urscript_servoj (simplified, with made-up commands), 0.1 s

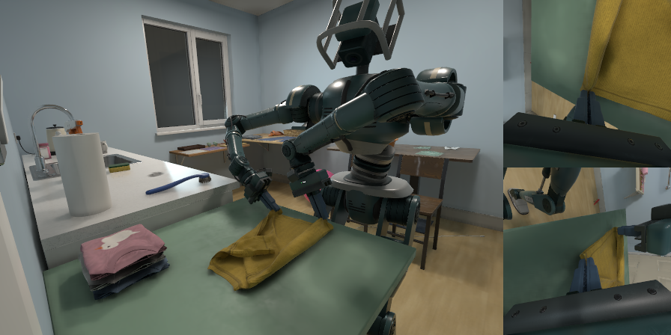R joints 63 69 -98 117 125 -33 11, 335 -133 864, -1 81 -59, -1 59 81, 2. L joints 95 -2 -115 103 -85 91 103, 313 29 882, 0 46 -89, 1 -89 -46, 2. Torso joints 405. Base. Camera 897 369 1182, -66 -71 -23, -72 69 -5
right: servoj([1.1016, 1.1985, -1.7128, 2.0430, 2.1766, -0.5775, 0.1875])
right: rq_move(249)
left: servoj([1.6510, -0.0303, -2.0057, 1.7955, -1.4759, 1.5917, 1.8032])
left: rq_move(249)
set_torso([0.405])
set_base([0.000, 0.000, 0.0000])

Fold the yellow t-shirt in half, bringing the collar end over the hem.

right: servoj([1.0992, 1.1990, -1.7133, 2.0437, 2.1758, -0.5756, 0.1858])
right: rq_move(255)
left: servoj([1.6233, -0.1143, -2.0374, 1.7039, -1.4513, 1.6464, 1.7969])
